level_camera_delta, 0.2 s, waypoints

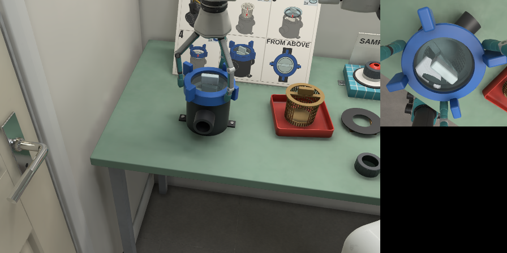R 58 586 818, 0 100 0, 100 0 5, 131, tips 0 -72 199, 63 37 199, -61 36 200. Camera 1518, 1 67 74, 100 -1 0

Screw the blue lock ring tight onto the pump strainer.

R500478500500500500515t500490501i508504500m491505500
